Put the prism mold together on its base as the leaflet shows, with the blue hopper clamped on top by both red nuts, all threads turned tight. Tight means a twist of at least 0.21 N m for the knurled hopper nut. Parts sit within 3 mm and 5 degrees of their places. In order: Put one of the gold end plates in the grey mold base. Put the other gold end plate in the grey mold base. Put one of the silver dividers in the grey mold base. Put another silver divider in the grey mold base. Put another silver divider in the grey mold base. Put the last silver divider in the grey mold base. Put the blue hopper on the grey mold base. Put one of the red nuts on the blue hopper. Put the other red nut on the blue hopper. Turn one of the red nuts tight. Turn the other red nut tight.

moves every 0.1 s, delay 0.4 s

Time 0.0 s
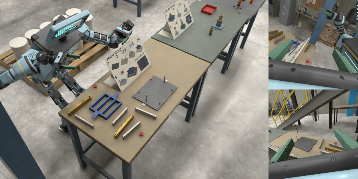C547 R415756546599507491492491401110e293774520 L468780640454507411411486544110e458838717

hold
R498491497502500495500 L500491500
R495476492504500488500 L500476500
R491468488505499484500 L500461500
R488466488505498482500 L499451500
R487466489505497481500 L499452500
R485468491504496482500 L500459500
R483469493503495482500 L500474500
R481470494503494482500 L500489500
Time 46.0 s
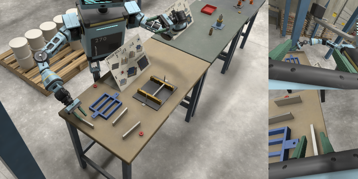C547 R421843503568559456446500416036e341782586 L531718592409507460459486590110e571775660

R500512500
hold
R500500500
hold
R500500500500500500464
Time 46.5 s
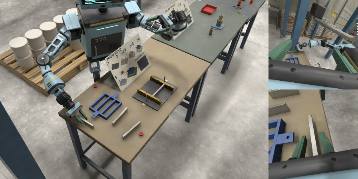C547 R421854504567559456446500416036e344789586 L531718592409507460459486590110e571775660

R500500500
hold
hold
hold
hold
R500498500
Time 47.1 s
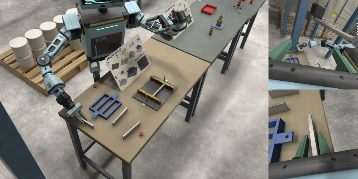C547 R421854504567559456446499416018e344790586 L531718592409507460459486590110e571775660

R500485500 L503503501500497498500
R502468501 L506507502501494495500
R510453503500498499500 L511512504502491491500
R520451508500494499500 L515516504503488489500
R533460513500491500500 L516518504504486488500
R545472516500488500500 L516518504504486488500
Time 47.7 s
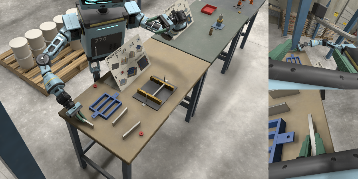C547 R421851504567560456446500416012e343788586 L532719592410509457456486589110e572775661

R552482519500487499500e522496487 L517517504505486488500
R553485519499487499500e525498486 L517517504506486489500
R553486520499486499500e528499486 L516516505506486489500
R552488520500486499500 L516518505507485490500
R552486519500486499500 L516515505507485490500
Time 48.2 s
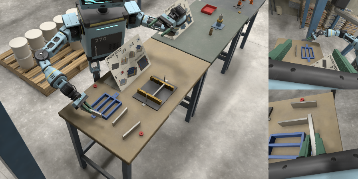C547 R435832509572560466457500410012e344778583 L538727594424528441437492577110e578774672

R553487520500486500500 L516516505507486491500
R553488521500487500500 L513512505506489493500
R552488521500487499500 L509508504505493495500
R551490520500486499500 L504504502502496498500
R550495519500486499500
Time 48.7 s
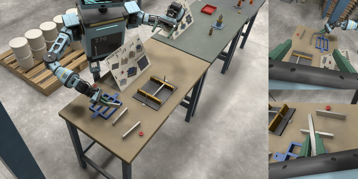C547 R467825521580559488485500401012e361778576 L548737596453551427416499553110e582770683

R541504516500489500500 L501501500500500500500
R528512512500493500500
R513510505
R503502501500499499500 L498499501
hold
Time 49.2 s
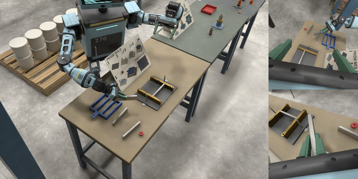C547 R492821532580559507509501400012e385780573 L551740598464557426411501545110e582768686

hold
hold
R500499501
L500500500 B501499503
B502495510
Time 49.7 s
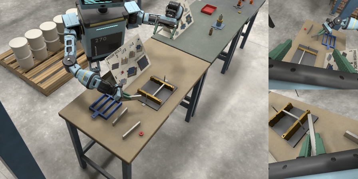C547 R500824535580559513516501401012e394783574 L551740598463557426411501545110e582768686

B503490521
B505485532
B507480543
B509476552
B510472559
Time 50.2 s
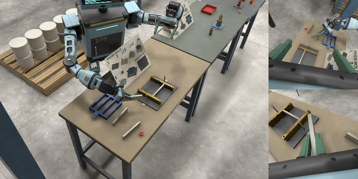C547 R502824535579559515518501402012e395783573 L553740599465557426410501543110e582768687

B512469565
B513467571
B514466575
B514465577
B514465577
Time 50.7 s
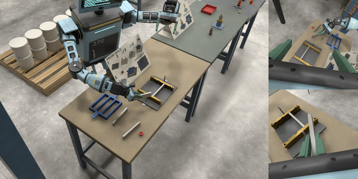C547 R520824540575559529536501407012e407783558 L558740612479557420403501526110e571768703

B513466575
B513467572
B512469567
B511472561
B509476554
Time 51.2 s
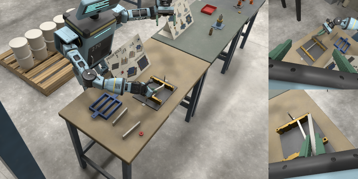C547 R545824554564559550561501421012e431783539 L561740633503557418400501497110e548768724

B508480545
B506484535
B504488524
B502493513
hold
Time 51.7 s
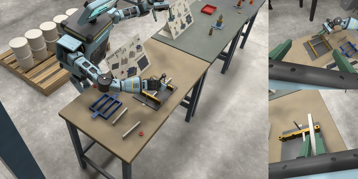C547 R562825570550559563578501437012e456783528 L559740651522557421404501473110e523768737

hold
hold
hold
hold
R496511495
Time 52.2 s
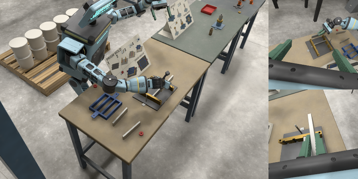C547 R566825575546559566582501442012e465783526 L557740655527557422405501467110e515768739

R493523492500501500500
R492529491
R494523492500501499500
R496514494
R498504498
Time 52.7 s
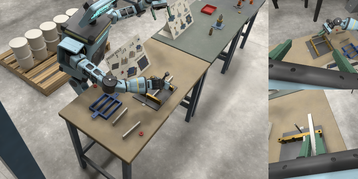C547 R565828574546559566582501442012e464784526 L557740655527557422405501467110e515768739

hold
hold
hold
hold
R499501500498500501500
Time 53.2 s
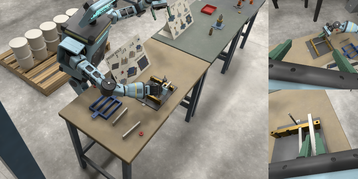C547 R563837571547559565581500441012e461790525 L557740655527557422405501467110e515768739

R498504500495500502500
R499506500496499502500
R500507499
R500506500
R501502502501501499500
R501502502503500498500
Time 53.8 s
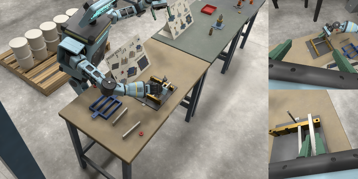C547 R563839571546563563581499441012e462789525 L557740655527557422405501467110e515768739

R499505500504500497500
R498504499503500498500
hold
R500498500
hold
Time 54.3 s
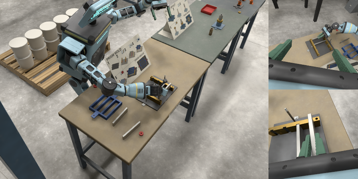C547 R563842571546561564581500442012e463791527 L557740655527557422405501467110e515768739

hold
R499507499
R499515499
R499518499
R500514499
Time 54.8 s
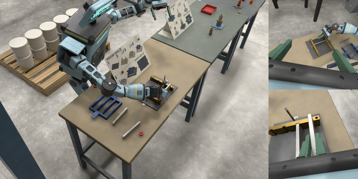C547 R563843571547559565581500442012e462793527 L557740655527557422405501467110e515768739

R499507500
hold
R499500499
hold
R500501500499500500524
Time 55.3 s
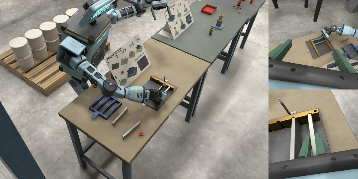C547 R563851571547559566581500442012e463797530 L557740655527557422405501467110e515768739

hold
hold
hold
R500498500
R500490500
R499479498
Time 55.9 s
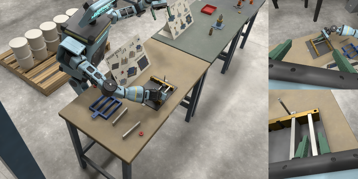C547 R563851571548559565581499442033e462797530 L557740655527557422405501467110e515768739

R493469491
R485466482501501500500
R477474470
R470486462500501500500
R468494459500501500500
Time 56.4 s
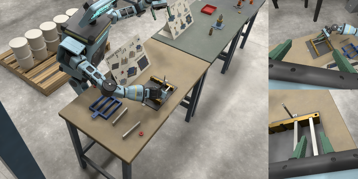C547 R563845571547559565581499442036e462795528 L557740655527557422405501467110e515768739

R468497459500501500500e466494474
R468499459501501500500
R468499458501502501500
R467499459
R467498459500501500500
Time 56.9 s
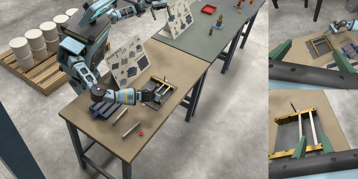C547 R549835552549559564579499439036e447789511 L557740655527557422405501468110e515768739

R468499458500502500500
R468500458
R468499459500501500500
R468500458500501500500
R468499458500502500500e478493494
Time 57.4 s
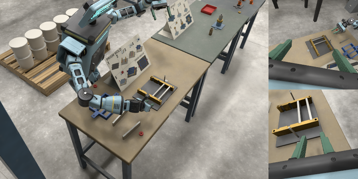C547 R531835528551559562577500437036e429787500 L557740655527557422405501467110e515768739

R468501459e480493495
R468504459500502500500e484497497
R470511462e489501499
R479513472500501500500
R488517485
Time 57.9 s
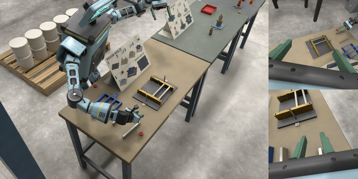C547 R514834505553559561575500434036e414785496 L557740655527557422405501467110e515768739

R496510494
hold
hold
hold
R500516500
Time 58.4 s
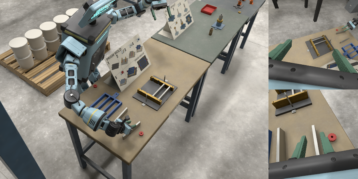C547 R502841490554559560574500433036e409785495 L557740655527557422405501467110e515768739

R499531500
R499532500
R500523500
R501512500
R500504500
hold
